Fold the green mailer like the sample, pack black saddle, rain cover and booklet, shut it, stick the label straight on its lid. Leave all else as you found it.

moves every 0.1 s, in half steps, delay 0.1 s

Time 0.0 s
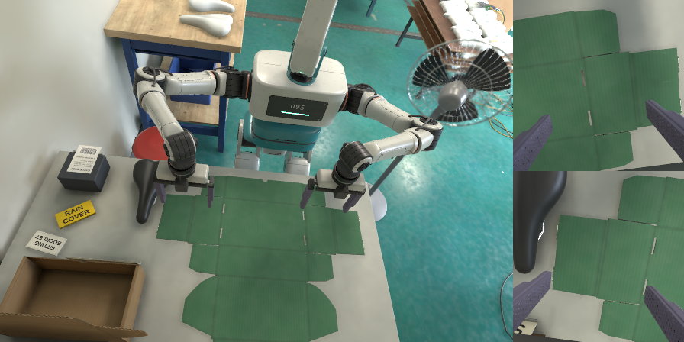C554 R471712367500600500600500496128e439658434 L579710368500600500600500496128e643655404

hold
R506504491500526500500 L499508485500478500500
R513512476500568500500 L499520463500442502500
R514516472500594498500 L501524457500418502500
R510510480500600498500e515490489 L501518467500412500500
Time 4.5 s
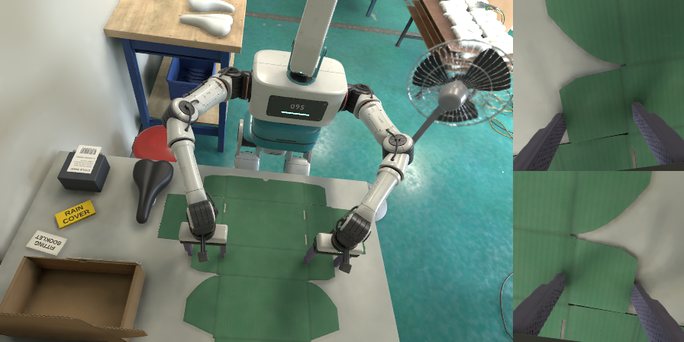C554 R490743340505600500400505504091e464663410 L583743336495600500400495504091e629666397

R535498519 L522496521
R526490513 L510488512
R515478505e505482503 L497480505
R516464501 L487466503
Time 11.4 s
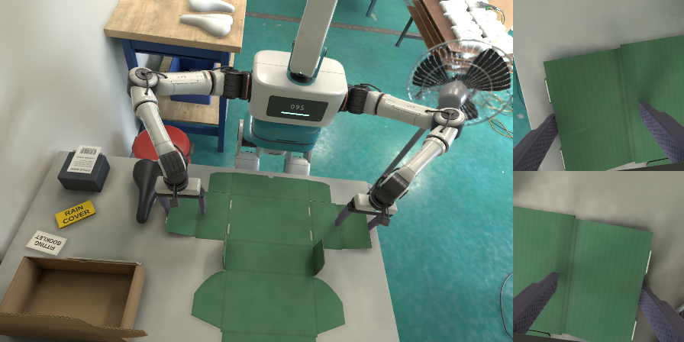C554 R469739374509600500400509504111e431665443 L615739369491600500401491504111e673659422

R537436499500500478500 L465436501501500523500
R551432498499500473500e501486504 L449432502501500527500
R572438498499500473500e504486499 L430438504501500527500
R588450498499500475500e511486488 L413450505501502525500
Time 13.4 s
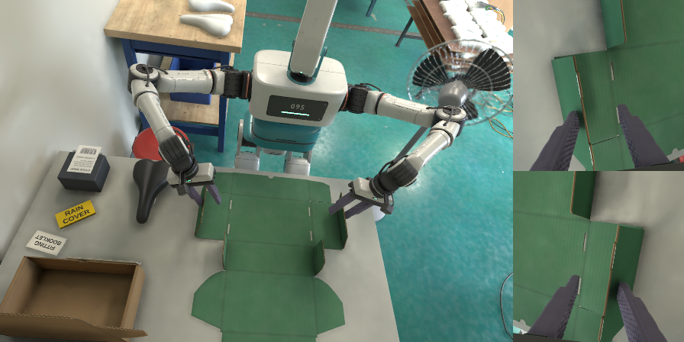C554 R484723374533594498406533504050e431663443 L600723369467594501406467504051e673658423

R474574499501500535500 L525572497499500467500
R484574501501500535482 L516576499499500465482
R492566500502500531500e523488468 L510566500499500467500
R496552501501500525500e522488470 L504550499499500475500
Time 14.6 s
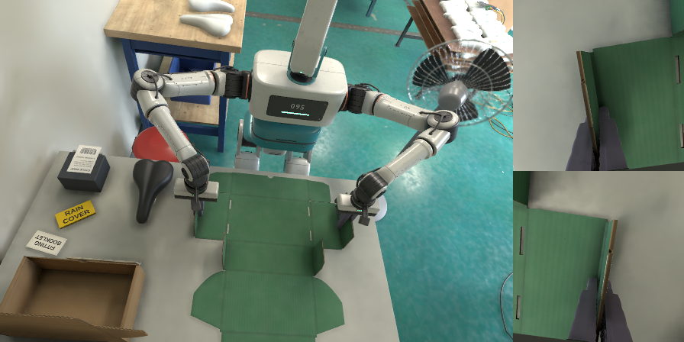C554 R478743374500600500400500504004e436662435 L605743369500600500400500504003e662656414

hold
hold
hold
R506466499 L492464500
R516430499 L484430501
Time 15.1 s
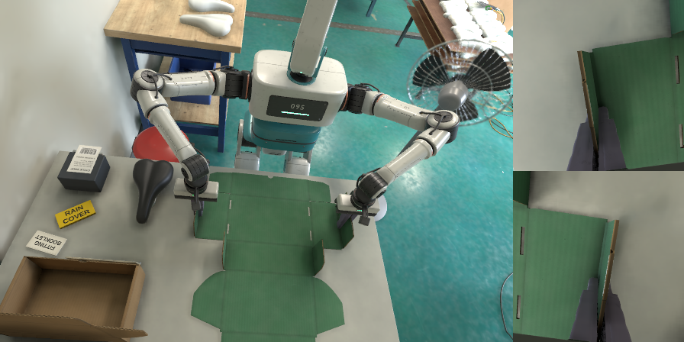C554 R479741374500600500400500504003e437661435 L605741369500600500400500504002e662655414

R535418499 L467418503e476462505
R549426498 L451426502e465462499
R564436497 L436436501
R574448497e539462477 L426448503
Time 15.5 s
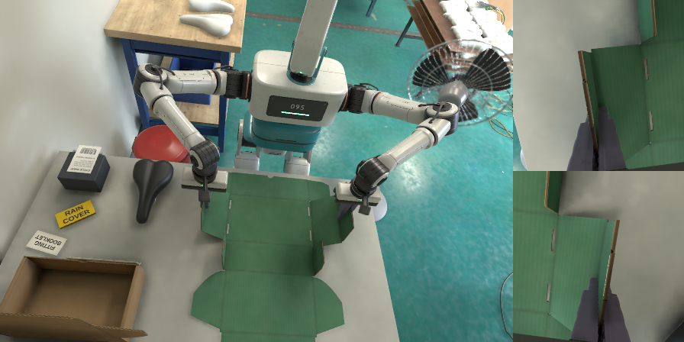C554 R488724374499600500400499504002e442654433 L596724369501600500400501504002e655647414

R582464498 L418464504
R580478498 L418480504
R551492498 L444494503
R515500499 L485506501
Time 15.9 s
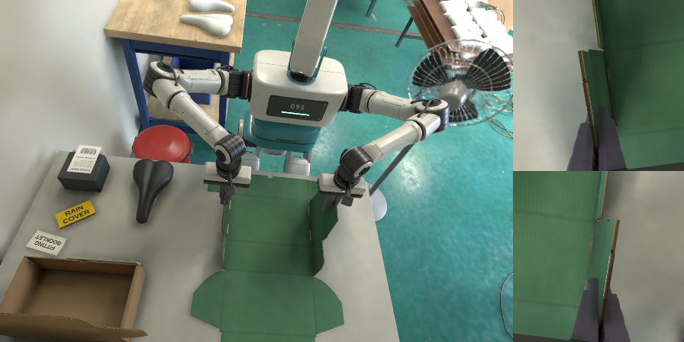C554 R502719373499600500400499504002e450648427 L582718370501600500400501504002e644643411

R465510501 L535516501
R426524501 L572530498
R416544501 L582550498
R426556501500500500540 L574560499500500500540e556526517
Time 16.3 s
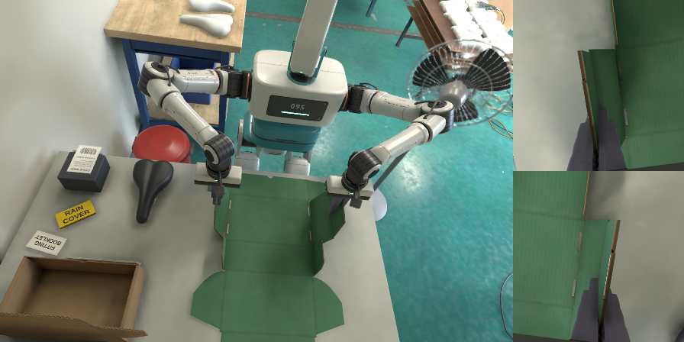C554 R489723374500600500400500504002e442653432 L594723369500600500400500504002e654647414

R457542501500500500540 L541542500500500500540
R485518501500500500540 L512516500500500500540
R500502500500500500540 L500502500500500500540
R500500500500500502533 L500502500500500500540
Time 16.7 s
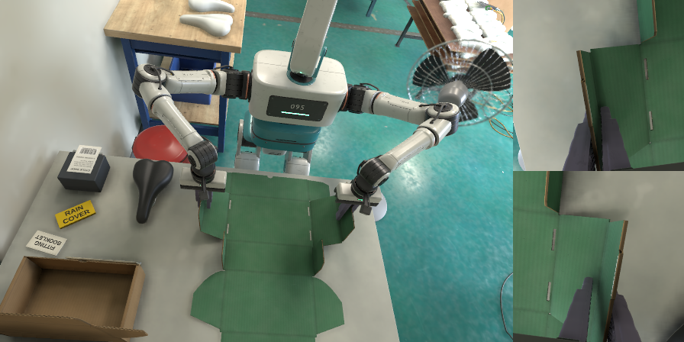C554 R484728374500600500400500503038e439656434 L599728369500600500400500504030e658649415

L500500500500500500520
hold
hold
R499500506500500500510 L501500506500500500511
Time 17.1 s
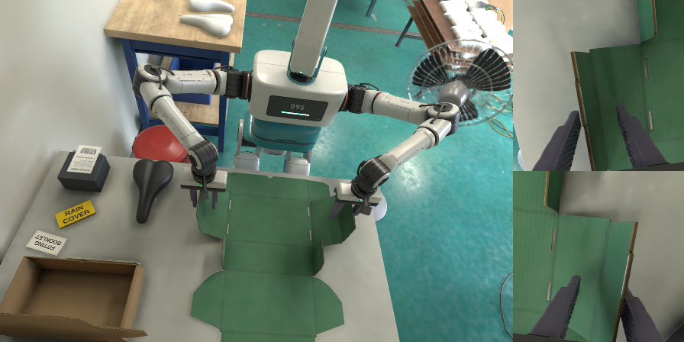C554 R484728374500600500400500503050e439656434 L599728369500600500400500504050e658649415

R501500543e482498529 L503500544
R503500584500500500511e465502554 L503500584500500500510
R503498605e459512563 L503500605
R503500605502500498511e461520563 L503502605500500500511
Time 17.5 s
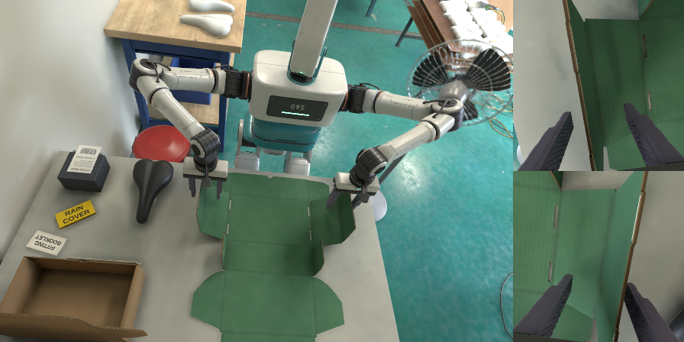C554 R485728389499600499400500503071e433657444 L600728385500600499400500504071e665647421

R508508600502500498500e466526556 L498506600
R516516591502500498508e472526545 L489514592502500502508
R531536559501500494500e489518516 L472536560503500505500
R544552525502500492500 L458554526503500507500
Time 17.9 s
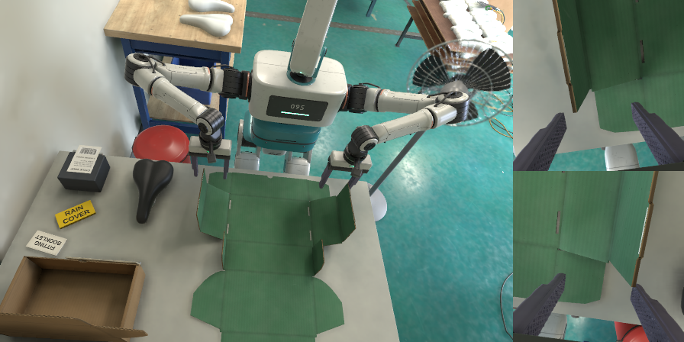C554 R489732408502600499400502503090e427662453 L597732403498600499400498504090e668647425

R538548506504500493500 L463548509503500507500
R524528503 L476528505503500507500
R512512502 L489512504
hold
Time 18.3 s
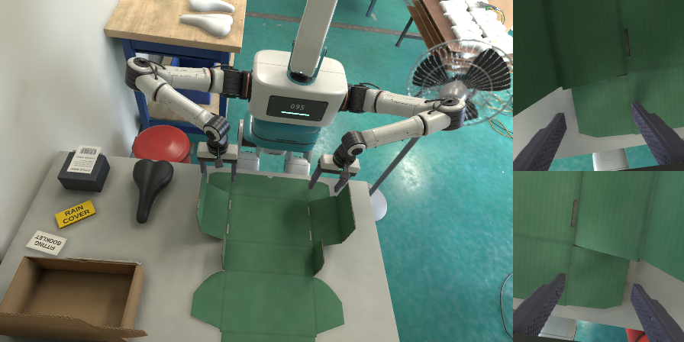C554 R495739409505600500400505503090e429662449 L592739405494600500400494504090e665649421

L498500500
hold
R498502500 L500502500
R496518499 L498518500
R496532499 L492532500
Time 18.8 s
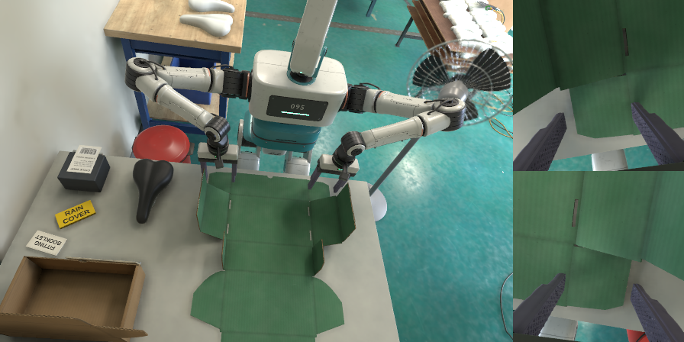C554 R494741408505600500400505503090e428663449 L591741405494600500400494504090e665649420

R506524499e498516491 L484524501
R516508499498500498500 L480508500e476492487
R515502499 L484502501
R508500500500500498500 L492500500
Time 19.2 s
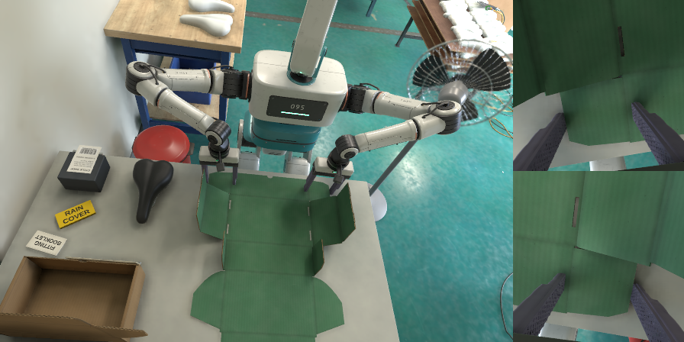C554 R496744408505600500400505503091e429665447 L589744405496600500400496504091e660648417

R506488499 L494488499
R508472500 L492472500
R515458499 L486456499
R521450498 L480450500
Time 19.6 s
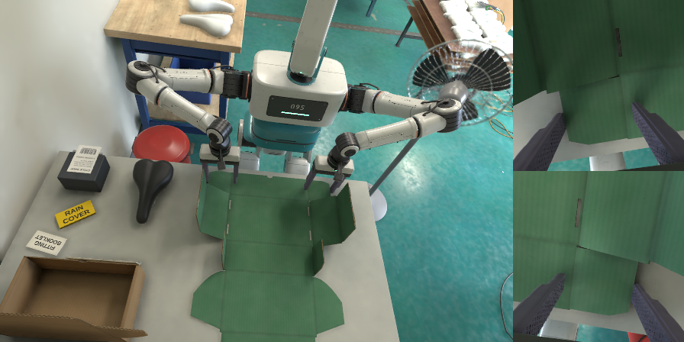C554 R496739408505600500400505504092e430663447 L588739405496600500400496504092e661647418

R529450498 L471450500
R527460499 L471460500
R496494499 L502494498
R463532501 L535530497
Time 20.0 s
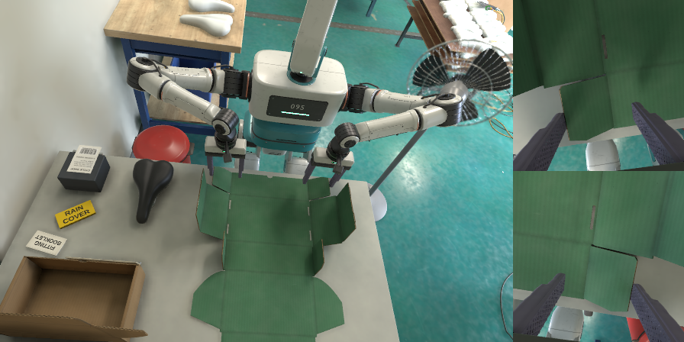C554 R499732408505600500400505504090e431660446 L586732405495600500400495504090e660644419

R467558501 L533556499
R490562500 L510562500e503520486
R509528498499500496500 L492530500499500504500
R518486500498500489494 L482486500498500510494
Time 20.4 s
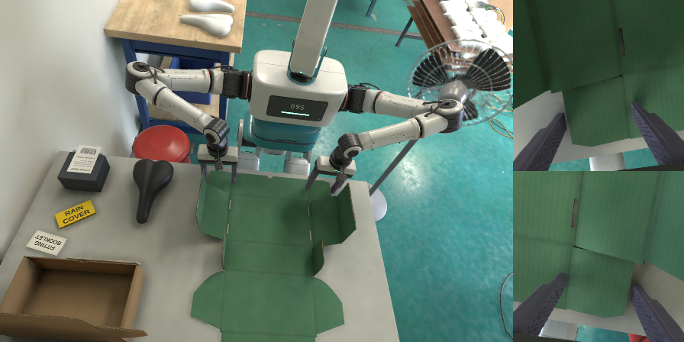C554 R495742408507600500400507504090e428666449 L589742405493600501400493504090e663649418

R520456500499500485500 L482456500499500516500
R522444500500500480479 L477442501501500523479
R541438498498500469500 L459436502502500531500
R560440498499500465482 L438440502501500533480
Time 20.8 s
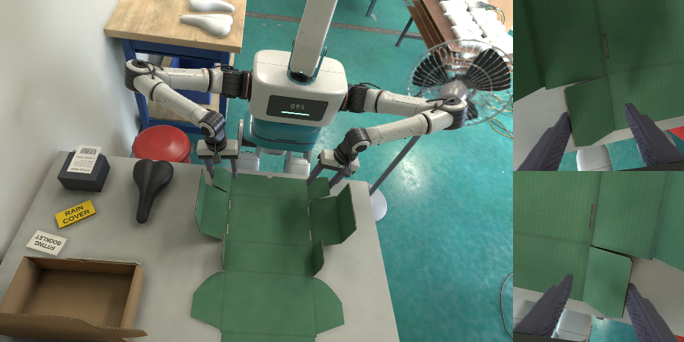C554 R501731408523597499403523503070e426667454 L583731405477597501403477504070e670650424

R574460497499500475500e511478486 L426460501501500523500
R584488497500500488497 L418488502500500512497
R582516496 L418518502e432476455
R574540499 L424540503e426484452
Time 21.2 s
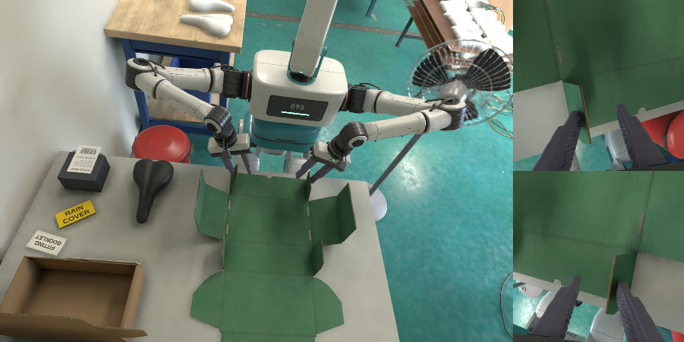C554 R518727407534594499406534503050e431661446 L566728406467594501406467503050e661647418

R557560499 L440560502e434500454
R541568498 L459568502e449512461
R521546498 L480544500e474510478
R504510501 L496510499e496504497
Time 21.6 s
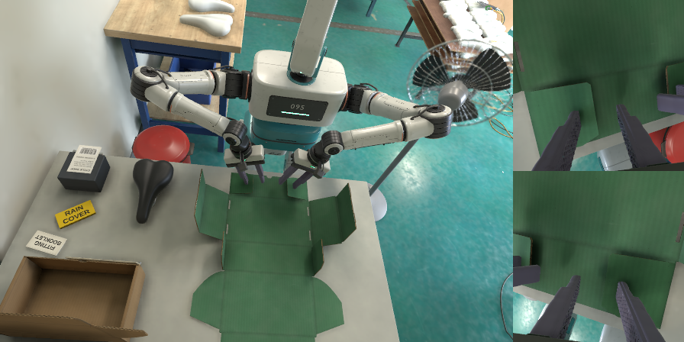C554 R528739407533594499406533504050e437660435 L557739406467594501406467503050e649648410

R492478500 L508478500e520496512
R480454500 L521452498e536492526
R465444501 L535444499e548492534
R454452503500500500507 L545452499500502500507e556500536
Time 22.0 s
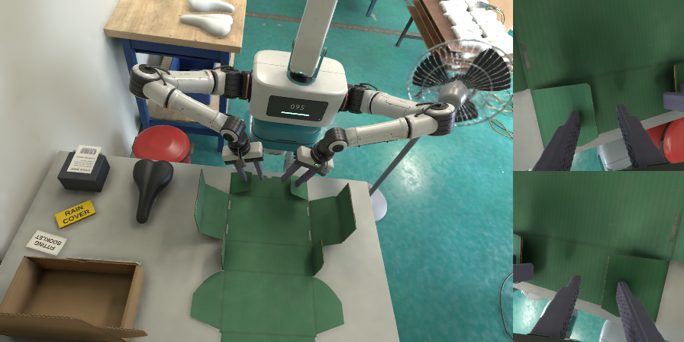C554 R523731407534594499406534503049e433660441 L561731406466594500406466503050e656647415

R447464501 L553462499e559506539
R443478501499500504489 L555468499e556510538
R451508498492502519500 L529452500496508499500e529496528
R460538496486502538463 L496436499490518498500e497478514
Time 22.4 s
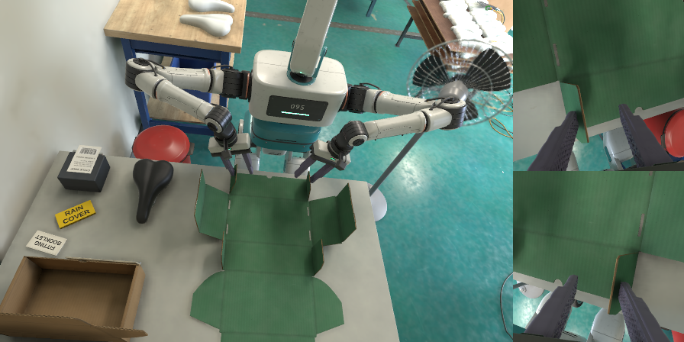C554 R512727407529596496404529503056e429662450 L571722406466594500406466507057e666648422

R464552495482504547500 L465456499475544495500e465470491
R466546495483504543500 L445488501459568492500
R478526496489502526500 L434506503453578490500
L432512503453580492503
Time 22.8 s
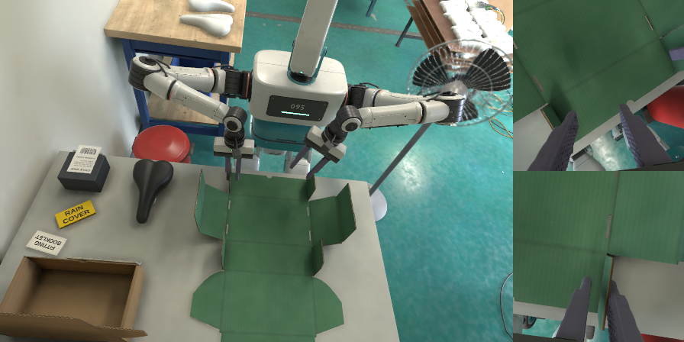C554 R505736407500599485400500504019e436655441 L560717406469594490419479555057e655641418

R500502500 L434512503453580492500
L436510503456574493500e445488481
L457506501470550496500e465490491
R500498500500500500480 L482502500486522499500
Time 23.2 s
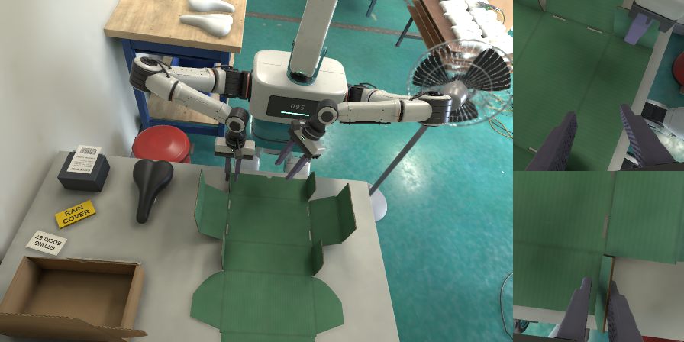C554 R505736407499599485400500504019e436655441 L547719406465591478458506590060e643639414

L496500501496506501500
hold
L500500500
hold
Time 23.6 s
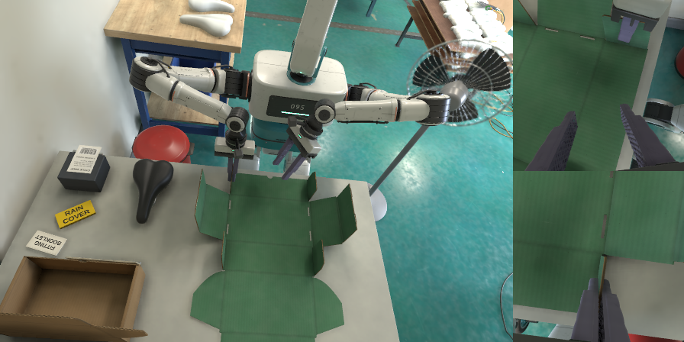C554 R505736407499599484400500504002e436655441 L547719407464591477460508592060e643639414

hold
R499494494522500500500 L479504502486526497500
R499486485543500499500 L457506501471550494500
R500484482551500498500 L449508502466556495500
R498486481551500498500 L452506505468554496500
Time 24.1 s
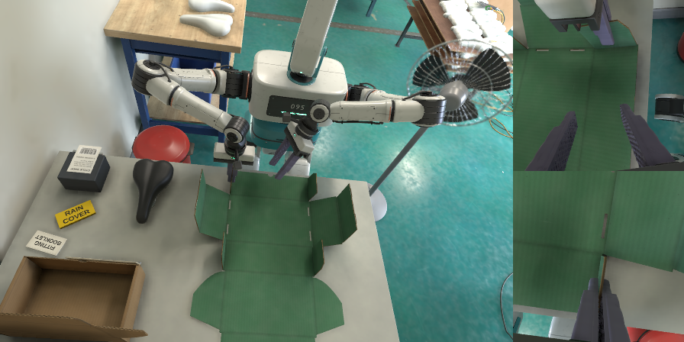C554 R505733404500599510400500503002e440654434 L539720407460587473489525596060e637639411

R500488482553502499500 L473504503480534496500
R500490480553502499500e556512434
R500494478553500499500
R499496477553500501500 L498504500502500502490
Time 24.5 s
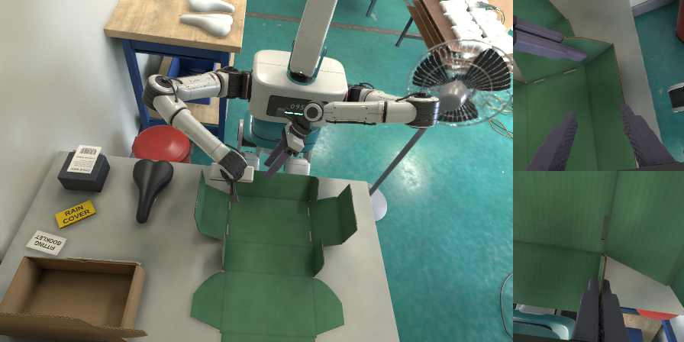C554 R505730399502588548400501504002e452658420 L536720407457586471504533594060e634639410

R499498477553500501500 L489522494e485504495
R498500479549500500500 L480540486500500500480e468510487
R498502487531500500500 L475550483
L477548483500498500474
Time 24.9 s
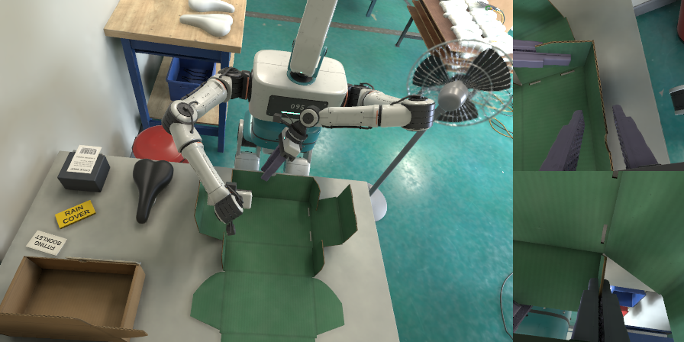C554 R505730394503567574400500504002e466667408 L532728405457586472504533594040e629642407

L486526491
L495508497
hold
R500502502502500500528
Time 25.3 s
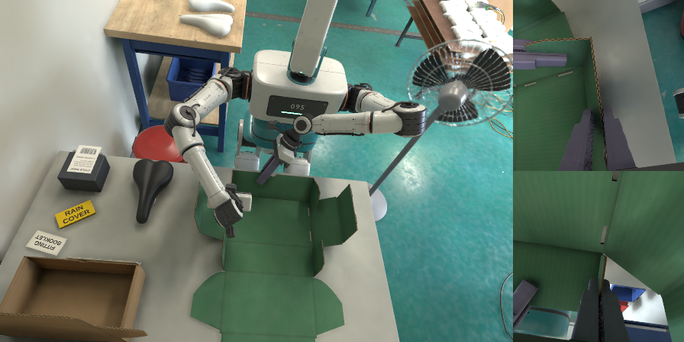C554 R505730395503568573400500504002e466667408 L530732404457586471503533594014e626644406

hold
hold
hold
hold
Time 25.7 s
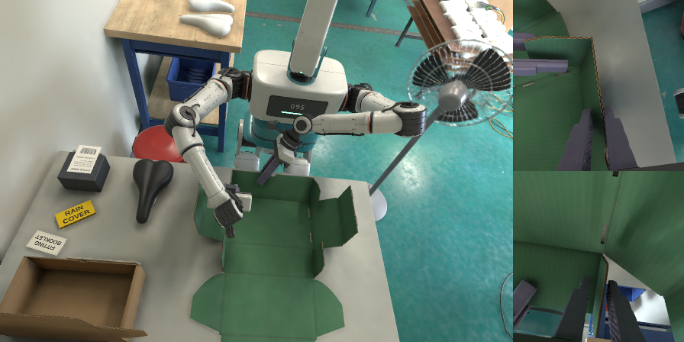C554 R505730395503567574400500504030e466667408 L530732404457585471503534594016e626644406

hold
L500500500502502500492
L500500500502502500492
L500500500502500500492
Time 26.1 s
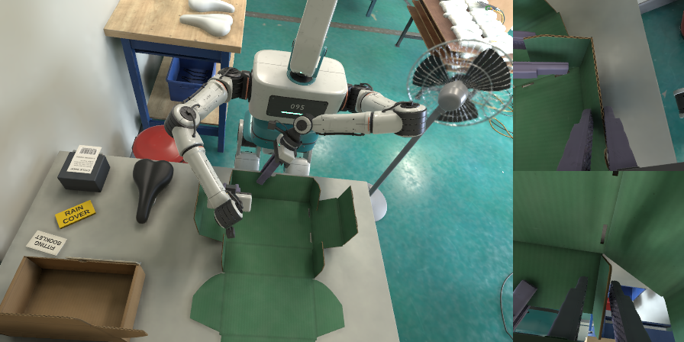C554 R505730395503567574400500504030e466668408 L530731403456585471504533594016e626644406

hold
hold
hold
hold
L501504504502500498494
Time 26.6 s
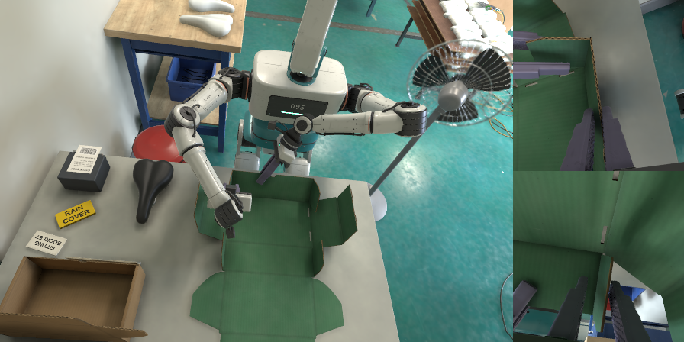C554 R505730395503567574400500504030e466668408 L530731403456585471503534594011e626644406

L499504504502500498495
L500504502502500498495
hold
hold
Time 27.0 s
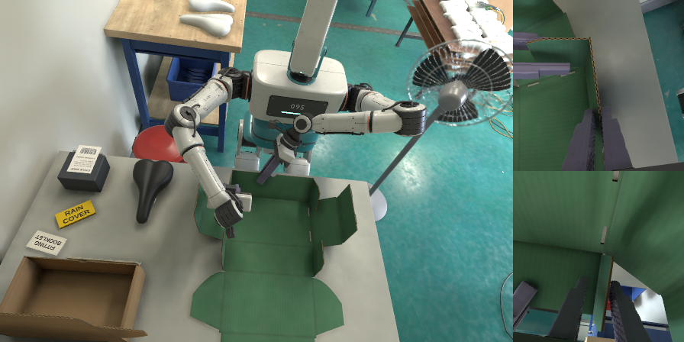C554 R505730395503567574400500504030e466668408 L530731403457585469503536593009e626643406

R500496498496500499508 L502504502
R499476485477500501500 L500496492
R498454471455500501517 L500488482508500500500
R499444465443500501500 L499486477514500501500
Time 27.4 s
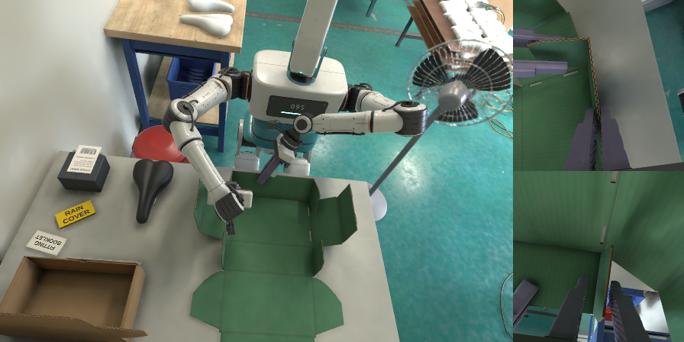C554 R505725392502579561400500504036e462660412 L530730401457585471503534594006e627644406

R498444461443496501536 L499488477520500500500
R497454442450478496500 L500494480527500499500
R495466423455458493535e501472516 L500498480533500499500
R494478409461442490500e508486502 L500500480535500499490
